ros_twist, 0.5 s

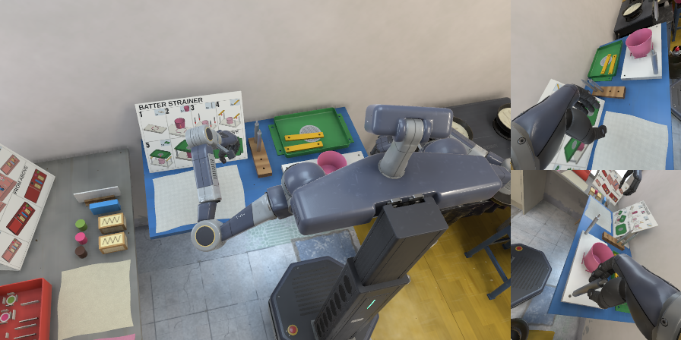R 309 -204 175, 0 1 -100, 25 97 0, 8, tips 16 34 124, 24 59 126, 5 56 125, -10 43 56, -22 42 51. L 393 371 253, 0 0 -100, -65 76 0, 36, tips 15 -21 124, 21 -72 125, 4 -72 125, -12 -73 122, -28 -75 109. Base. Camera -473 493 1442, 55 -14 -83, -22 -98 2

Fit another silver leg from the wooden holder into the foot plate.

right_twist: {linear: {x: -0.001, y: -0.001, z: -0.038}, angular: {x: 0.00, y: 0.00, z: 0.00}}
right_gripper: {position: 0.000}
right_thumb: {thumb_x: 0.000, thumb_y: 0.000, thumb_z: 0.000}
right_index: {index_x: 0.000, index_y: 0.000, index_z: 0.000}
right_middle: {middle_x: 0.000, middle_y: 0.000, middle_z: 0.000}
right_ring: {ring_x: 0.000, ring_y: 0.000, ring_z: 0.000}
right_little: {little_x: 0.000, little_y: 0.000, little_z: 0.000}
left_twist: {linear: {x: 0.001, y: 0.000, z: 0.000}, angular: {x: 0.00, y: 0.00, z: 0.00}}
left_gripper: {position: 0.036}
left_thumb: {thumb_x: 0.000, thumb_y: 0.000, thumb_z: 0.000}
left_index: {index_x: 0.000, index_y: 0.000, index_z: 0.000}
left_middle: {middle_x: 0.000, middle_y: 0.000, middle_z: 0.000}
left_ring: {ring_x: 0.000, ring_y: 0.000, ring_z: 0.000}
left_little: {little_x: 0.000, little_y: 0.000, little_z: 0.000}
cmd_vel: {linear: {x: 0.000, y: 0.000}, angular: {z: 0.000}}
